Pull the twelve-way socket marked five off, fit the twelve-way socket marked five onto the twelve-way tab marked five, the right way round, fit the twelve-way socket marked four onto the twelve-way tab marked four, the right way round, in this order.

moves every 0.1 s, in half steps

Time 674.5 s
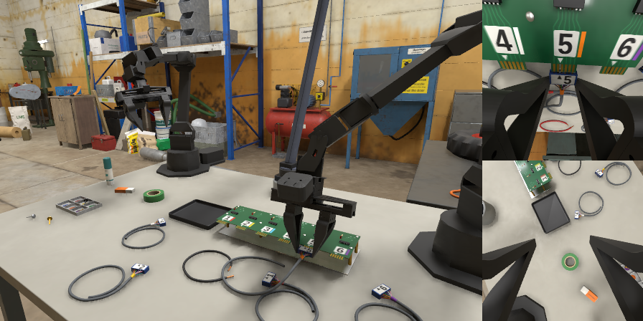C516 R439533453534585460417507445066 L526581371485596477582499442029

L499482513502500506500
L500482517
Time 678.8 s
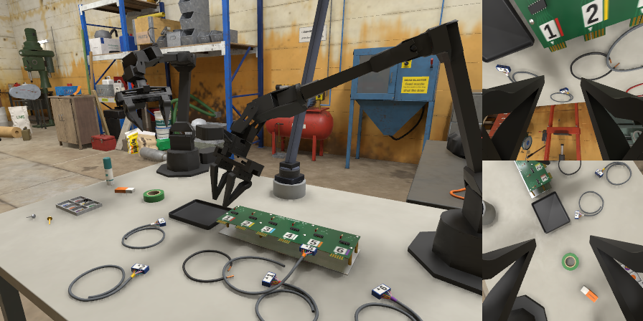C516 R439533453534585460417507445066 L482567402456587477550502413044

L373504583490520514500
L376510579492518514500
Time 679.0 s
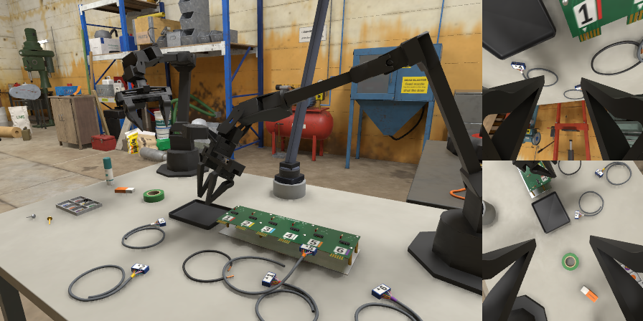C516 R439533453534585460417507445066 L473568408452585477545501411044

L380516578494516513500
L384520576496514512500
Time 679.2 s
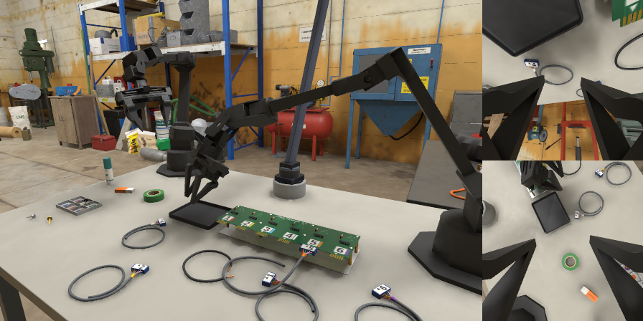C516 R439533453534585460417507445066 L464570414449583478540500409044

L399516566497510510500
L418508555498508507500
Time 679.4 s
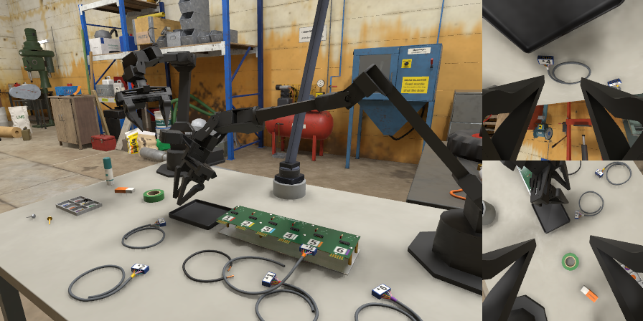C516 R439533453534585460417507445066 L455573419447582478537500407044

L446498538
hold
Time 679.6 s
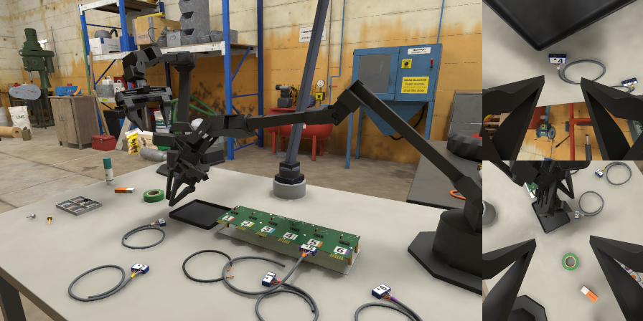C516 R439533453534585460417507445066 L450575422446581479536499407044

hold
hold
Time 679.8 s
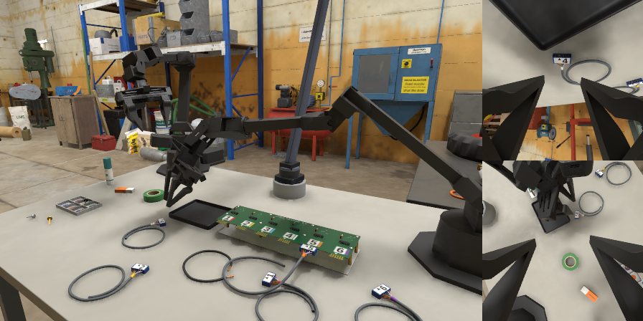C516 R439533453534585460417507445066 L449575423446581479536499407044

L484484498501498508500
L475496490502496510500
